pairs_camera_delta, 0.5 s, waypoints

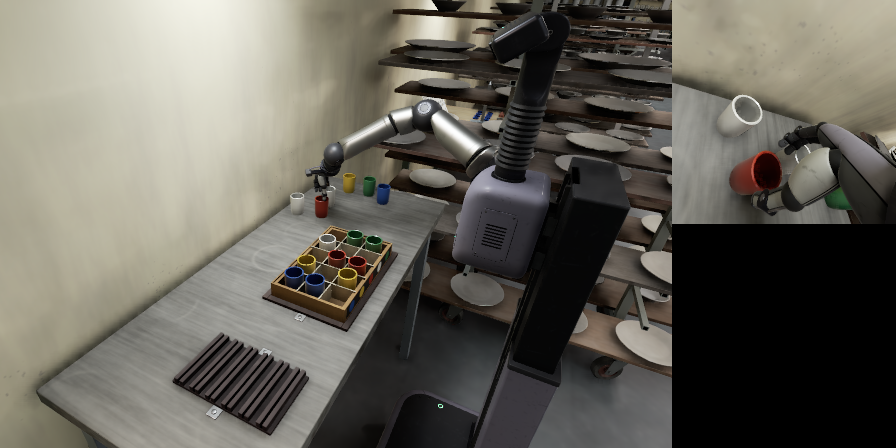R -51 -107 1382, -3 86 50, -31 -49 82, 59, tips 13 3 105, 20 75 105, 6 75 106, -8 34 55. Base. Camera 696, 4 -86 -50

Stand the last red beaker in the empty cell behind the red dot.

position x=-1 y=+25 z=+16 rotation rx=+0.0 ry=+0.0 rz=+0.0 grip=-16 thumb thumb_x=+0 thumb_y=+8 thumb_z=+0 index index_x=+0 index_y=-9 index_z=+0 middle middle_x=+0 middle_y=-10 middle_z=+0 ring ring_x=+0 ring_y=+0 ring_z=+0 | base forward=+0 left=+0 turn_left=+0.0
